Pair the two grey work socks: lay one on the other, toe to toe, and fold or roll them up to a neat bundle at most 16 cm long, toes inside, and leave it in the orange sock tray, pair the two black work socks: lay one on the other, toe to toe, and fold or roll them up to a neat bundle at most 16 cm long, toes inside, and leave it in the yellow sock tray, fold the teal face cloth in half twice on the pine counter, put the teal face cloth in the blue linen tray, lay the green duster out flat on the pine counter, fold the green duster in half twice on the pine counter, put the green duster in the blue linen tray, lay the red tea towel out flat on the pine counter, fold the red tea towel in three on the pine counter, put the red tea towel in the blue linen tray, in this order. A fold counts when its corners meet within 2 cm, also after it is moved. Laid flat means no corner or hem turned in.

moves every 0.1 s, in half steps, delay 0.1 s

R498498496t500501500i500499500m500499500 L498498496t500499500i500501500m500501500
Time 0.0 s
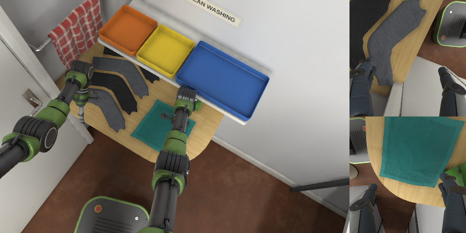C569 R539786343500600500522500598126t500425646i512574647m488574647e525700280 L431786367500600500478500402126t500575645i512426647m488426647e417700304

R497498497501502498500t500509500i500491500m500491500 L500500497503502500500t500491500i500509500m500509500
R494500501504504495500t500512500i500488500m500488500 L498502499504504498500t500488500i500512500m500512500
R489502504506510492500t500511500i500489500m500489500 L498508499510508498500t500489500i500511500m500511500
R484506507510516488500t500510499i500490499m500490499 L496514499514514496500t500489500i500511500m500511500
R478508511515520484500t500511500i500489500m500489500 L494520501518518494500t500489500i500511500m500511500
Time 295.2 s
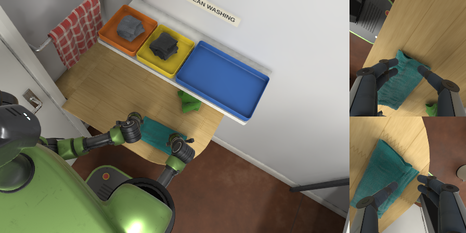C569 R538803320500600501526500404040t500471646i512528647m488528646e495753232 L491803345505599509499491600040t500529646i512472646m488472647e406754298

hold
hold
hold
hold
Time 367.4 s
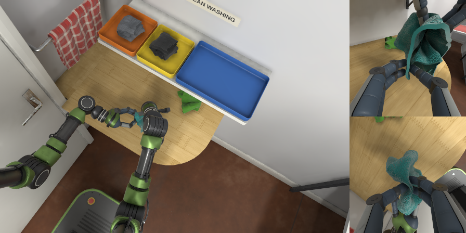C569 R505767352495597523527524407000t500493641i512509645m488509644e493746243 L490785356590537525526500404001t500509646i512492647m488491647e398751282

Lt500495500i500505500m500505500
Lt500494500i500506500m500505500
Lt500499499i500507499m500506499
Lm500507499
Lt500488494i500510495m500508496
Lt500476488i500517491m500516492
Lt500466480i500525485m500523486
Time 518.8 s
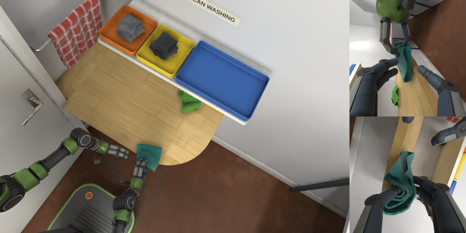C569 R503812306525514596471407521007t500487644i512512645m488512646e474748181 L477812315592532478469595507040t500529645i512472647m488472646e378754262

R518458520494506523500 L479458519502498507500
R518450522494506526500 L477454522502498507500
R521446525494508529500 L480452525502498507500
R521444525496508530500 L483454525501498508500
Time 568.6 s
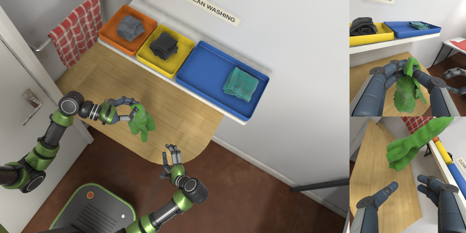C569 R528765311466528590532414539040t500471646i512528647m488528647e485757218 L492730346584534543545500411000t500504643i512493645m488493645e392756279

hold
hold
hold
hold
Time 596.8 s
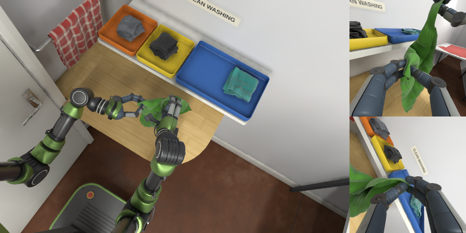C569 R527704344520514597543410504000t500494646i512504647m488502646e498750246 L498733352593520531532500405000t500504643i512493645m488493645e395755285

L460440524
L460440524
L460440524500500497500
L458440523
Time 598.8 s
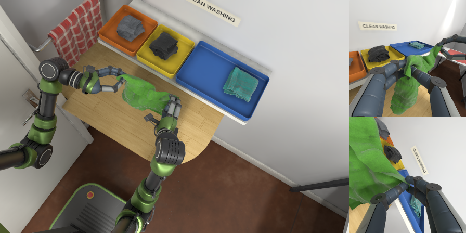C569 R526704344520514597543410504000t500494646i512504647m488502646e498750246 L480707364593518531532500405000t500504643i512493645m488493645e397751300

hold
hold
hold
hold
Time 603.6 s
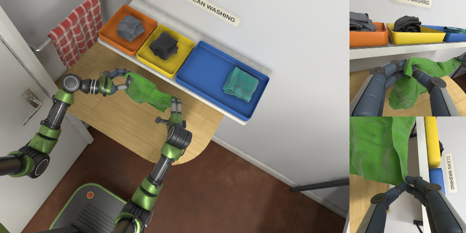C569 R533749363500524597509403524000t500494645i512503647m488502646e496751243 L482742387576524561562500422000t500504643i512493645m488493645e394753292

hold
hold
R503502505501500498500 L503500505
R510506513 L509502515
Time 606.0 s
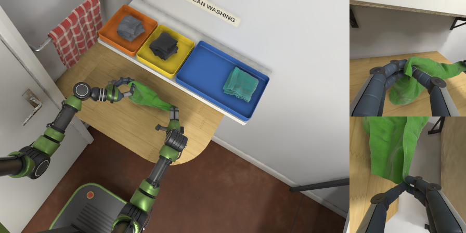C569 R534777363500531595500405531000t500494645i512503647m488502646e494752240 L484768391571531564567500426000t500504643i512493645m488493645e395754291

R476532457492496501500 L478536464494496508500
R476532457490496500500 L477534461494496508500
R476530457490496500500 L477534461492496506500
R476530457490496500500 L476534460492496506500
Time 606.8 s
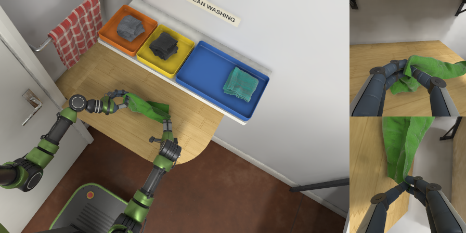C569 R527787351497541591498409541000t500494645i512504647m488502646e489755231 L477780380566540564569500428000t500504643i512493645m488493645e390756280

R477532458490496500500 L477536461492496506500
R477534458490496500500 L479536462492496506500
R477532461490496500500 L479534462492496506500
R477532461490498500500 L479536462494496508500
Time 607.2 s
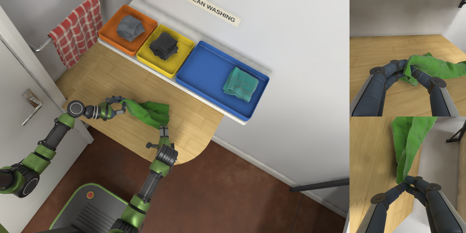C569 R523793343495546588497411546000t500494645i512504647m488502646e486756225 L473787373563546563571500429000t500504643i512493645m488493645e387757273

R477532461490498500500 L479536462494496508500
R477532461490498500500 L479536462492496506500
R477532458488496498500 L479534462491496508500
R476532460488496498500 L477536461491498508500
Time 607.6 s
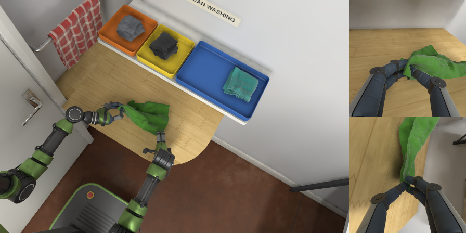C569 R520799337494551586496414551000t500494645i512504647m488501646e484756221 L470792367559551562572500431000t500504643i512493645m488493645e384757268

R476532460488496498500 L477536461491498508500
R477532461490498500500 L477536461492496506500
R477532461490498500500 L476536463494496508500
R479532460490498500500 L478536464494496508500
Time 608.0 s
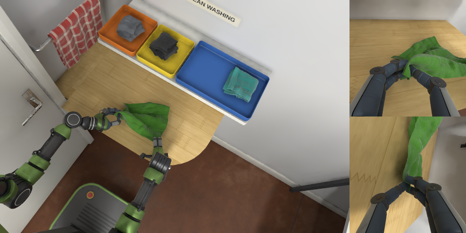C569 R517803332493556583495417555000t500494645i512504647m488501646e482757218 L467798362557556561573500432000t500504643i512493645m488493645e382757265

R479530462490498500500 L479532465494496508500
R481526466490498500500 L482528468493498505500
R483522473 L486524473493498505500
R488514480494498501500 L488518480
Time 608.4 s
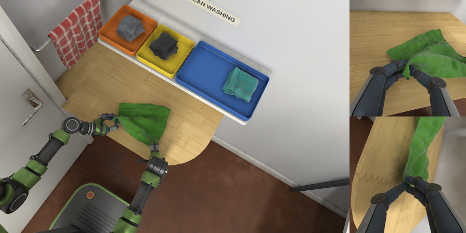C569 R513809326493560579494420560000t500494645i512504647m488501646e480757214 L463803357553560560575500433000t500504643i512493645m488493645e380756260

R493508487
R496504492
hold
hold
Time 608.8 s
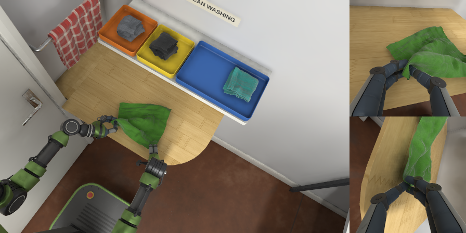C569 R512810324492561578494421561000t500494645i512504647m488501646e480757213 L463805355552561559575500434000t500504643i512493645m488493645e379756259

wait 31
R500500497 L498502496
R497502495498500499500 L495504493499500502500
R496504492 L493508489497500503500
R493506489497500497500 L493512487
R493508487496500499500 L491516482496500505500
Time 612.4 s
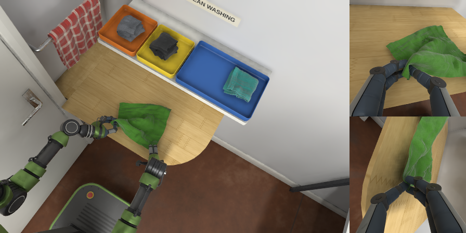C569 R512811324492562578494422562000t500494645i512504647m488501646e480757213 L462806354552562559575500434000t500504643i512493645m488493645e379756259

R491510485 L490520481495500503500
R491512482496500499500 L488520480493500505500
R491512482496500499500 L489522478493500505500
R491512482496500499500 L488522477495500506500
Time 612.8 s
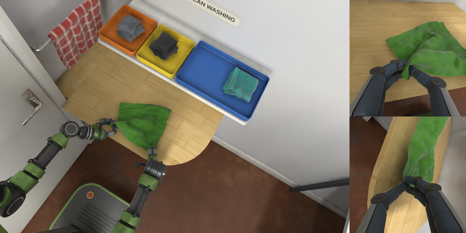C569 R511812322493564577494423563000t500494645i512504647m488501646e479757211 L461809352551565557575500434000t500504643i512493645m488493645e378756257

R491512482494500501500 L488522477495500506500
R493510484 L488520480
R493510484496500499500 L491518482495500503500
R494508488 L493514487
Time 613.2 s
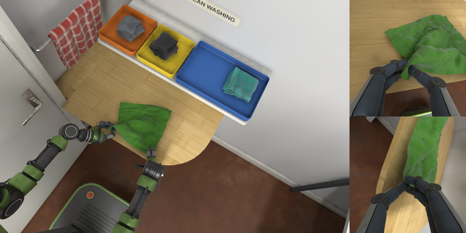C569 R510814319492566575494425565000t500494645i512504647m488501646e479757210 L459812349549568555575500434000t500504643i512493645m488493645e377755256

R495506491 L493510489
L496506492499500502500
L497502495
hold
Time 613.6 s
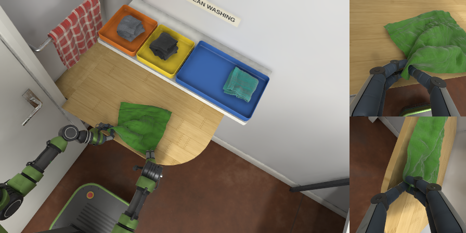C569 R509815318493567574493425566000t500494645i512504647m488501646e478756209 L458814347548569554575500434000t500504643i512493645m488493645e377755256

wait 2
L494498501t500493496i500507497m500507497
L490496502t500499499i500502499m500502499
L484492507t500515502i500488501m500488501
L480488509t500511503i500493501m500493502
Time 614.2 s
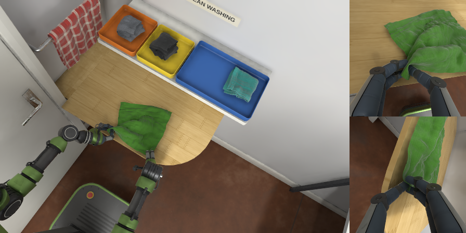C569 R509815318493567574493425566000t500494645i512504647m488501646e478756209 L457814347548569554575500434000t500505643i512493645m488493645e377755255

L482478506t500518503i500485502m500485502
L486470499t500519501i500482501m500482501
L489462491t500522500i500478500m500478500
L490458487
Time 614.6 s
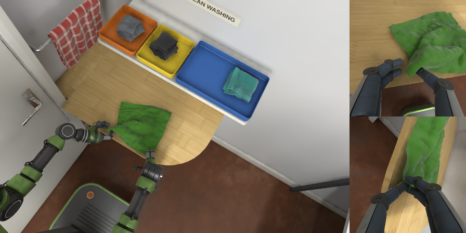C569 R509815318493567574493425566000t500494645i512504647m488501646e478756209 L455812348548569554575500434028t500524646i512478647m488478647e377755254

L494456488499500502500
L496454492i500496500
L499454494497500503500
L501456496495500503500
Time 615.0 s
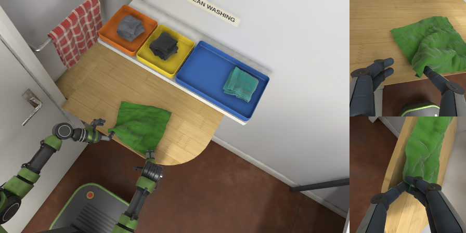C569 R509815318493567574493425566000t500494645i512504647m488501646e478756209 L454804347547570554575500434059t500539645i512463647m488462647e376755252

L505456497493500505500
L508456496493500505500
L511454499495500506500
L513456500495500506500
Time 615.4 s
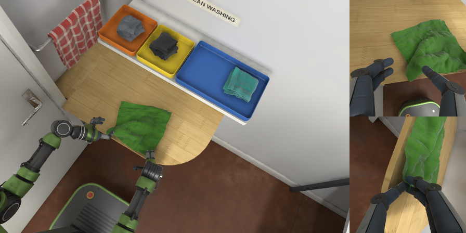C569 R509815318493567574493425566000t500494645i512504647m488501646e478756209 L454798346546572552575500434060t500539645i512462647m488462647e376755253

L514458501493500505500
L514462501
L513470500495500503500
L510476500
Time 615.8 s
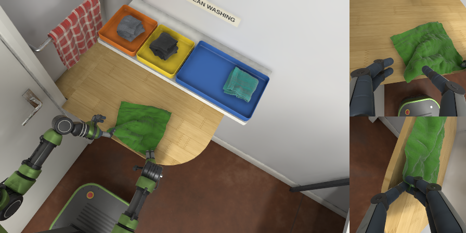C569 R509815318493567574493425566000t500494645i512504647m488501646e478756209 L457792347544576549575500434060t500539645i512462647m488462647e377755256

hold
L503492500
hold
hold
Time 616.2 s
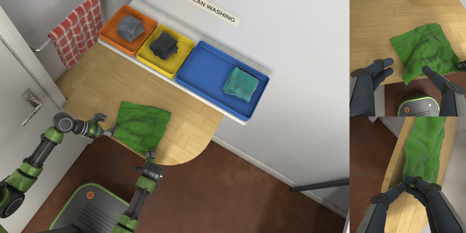C569 R509815318493567574493425566000t500494645i512504647m488501646e478756209 L458789347543576548575500434060t500539645i512462647m488462647e378756257

hold
L498500496503504503500
L495500493507508503500
L492500488515514507500
L488500483521518509500
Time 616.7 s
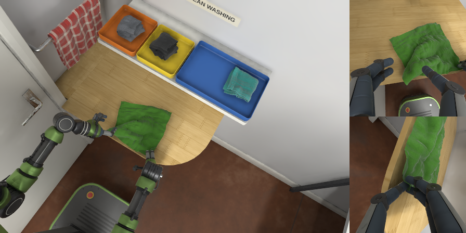C569 R509815318493567574493425566000t500494645i512504647m488501646e478756209 L458789347543576548574501433060t500539645i512462647m488462647e378756257

L485502477526524513500
L483502476530528514500
L482506475531530515500
L483506476533532516500
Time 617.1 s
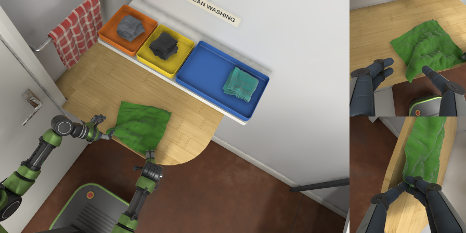C569 R509815318493567574493425566000t500494645i512504647m488501646e478756209 L456790344545572553564516425060t500539645i512462647m488462647e375755253

L483508476533532516500
L483508476535532518500
L482510478533532516500
L482510478533532516500
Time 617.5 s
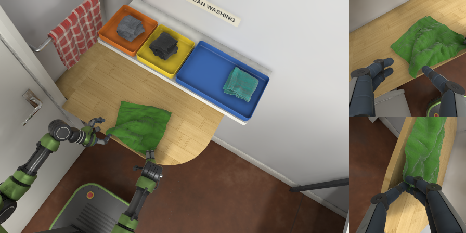C569 R509815318493567574493425566000t500494645i512504647m488501646e478756209 L453791340548566558548536420060t500539645i512462647m488462647e372754249

L484512479533532516500
L484512479533532516500
L485512480535532518500
L484514482535532518500
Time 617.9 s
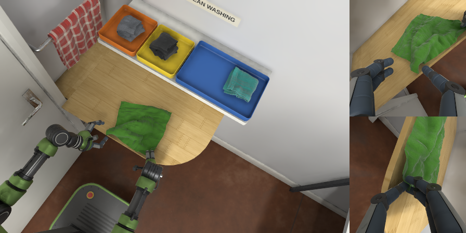C569 R509815318493567574493425566000t500494645i512504647m488501646e478756209 L451793338553560560530554421060t500539645i512462647m488462647e369752245

L484514482535532518500
L484516485534530515500
L484520485533532516500
L486522486533532516500
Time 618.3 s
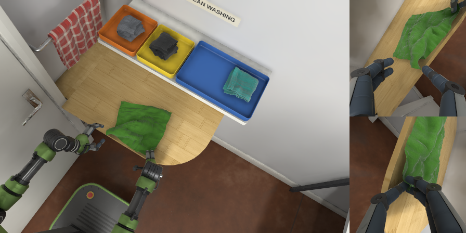C569 R509815318493567574493425566000t500494645i512504647m488501646e478756209 L449795335557554561513568428060t500539645i512462647m488462647e366751242

L486524486533532516500
L486528486533532516500
L484530487533532516500
L484534487535532518500
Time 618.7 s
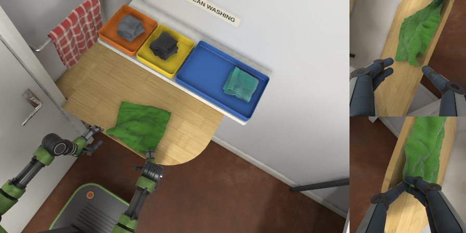C569 R509815318493567574493425566000t500494645i512504647m488501646e478756209 L447799333564548560493581442060t500539645i512462647m488462647e364749238

L486534489536530516500
L486536489534530515500
L488534490531528515500
L488534493527526514500
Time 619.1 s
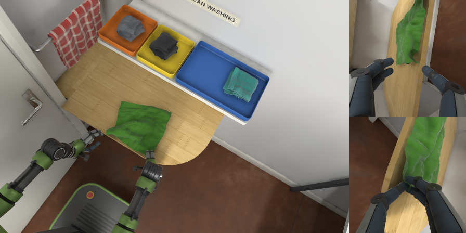C569 R509815318493567574493425566000t500494645i512504647m488501646e478756209 L445803332570543557479588458060t500539645i512462647m488462647e363748237

L491526495521522512500
L493520497516516508500
L494512498511510506500
L497506497
